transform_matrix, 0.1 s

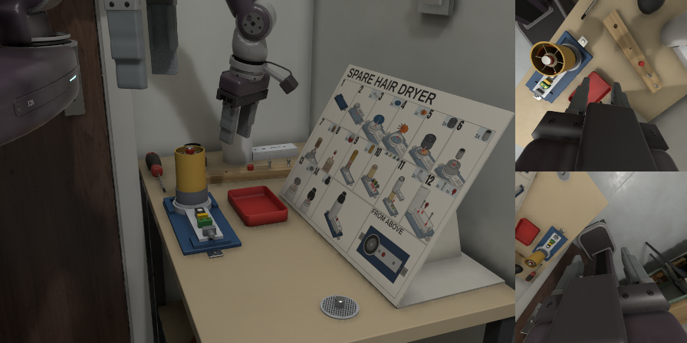R 316 -192 339, 1 0 -100, -25 -97 0, 71. L 400 237 142, -18 15 -97, 63 77 1, 42. Base. Camera 411 -738 429, 3 93 -35, 100 -3 0
right matrix: 0.967 -0.255 0.007 0.316 -0.255 -0.967 0.000 -0.192 0.007 -0.002 -1.000 0.339; gripper: 0.071
left matrix: -0.752 0.633 -0.181 0.400 0.614 0.774 0.154 0.237 0.238 0.005 -0.971 0.142; gripper: 0.042
base: 0.000 0.000 0.000

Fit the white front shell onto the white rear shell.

right matrix: 0.967 -0.255 0.006 0.316 -0.255 -0.967 -0.002 -0.192 0.006 0.000 -1.000 0.339
left matrix: -0.851 0.497 -0.170 0.416 0.485 0.868 0.107 0.285 0.201 0.008 -0.980 0.133; gripper: 0.046
